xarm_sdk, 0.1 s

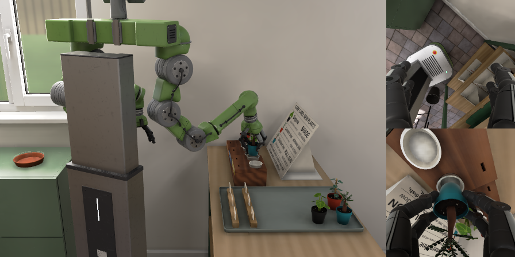R 455 -405 150, 33 -2 -94, 9 100 1, 35, tips 19 -25 146, 18 26 146, -18 28 146, -18 -27 146. L 340 150 117, 0 0 -100, 87 -49 0, 126, tips 18 74 147, 18 -74 147, -18 -74 147, -18 74 147. Base. Camera -1218 -906 797, 86 41 -31, 43 -90 -1
right.set_servo_cartesian([455.3, -405.3, 150.1, 179.6, 19.4, 175.0])
right.set_gripper_position(237)
right.move_thumb(18.6, -25.3, 146.4)
right.move_index(18.4, 25.9, 146.3)
right.move_middle(-18.4, 27.7, 146.5)
right.move_ring(-18.4, -26.9, 146.2)
left.set_servo_cartesian([340.1, 149.7, 117.2, 179.9, 0.0, 60.7])
left.set_gripper_position(850)
left.move_thumb(18.4, 74.0, 146.6)
left.move_index(18.4, -74.0, 146.6)
left.move_middle(-18.4, -74.1, 146.5)
left.move_ring(-18.4, 74.1, 146.5)
base.move(0.0, 0.0, 0.0)

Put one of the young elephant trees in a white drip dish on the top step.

right.set_servo_cartesian([456.0, -405.5, 134.1, 179.9, 20.0, 175.0])
right.set_gripper_position(139)
right.move_thumb(17.9, -13.1, 143.0)
right.move_index(18.4, 10.6, 141.8)
right.move_middle(-18.4, 10.6, 141.3)
right.move_ring(-18.4, -10.2, 141.7)
left.set_servo_cartesian([339.9, 149.5, 117.2, 180.0, 0.1, 60.7])
base.move(-0.2, 0.0, 0.0)
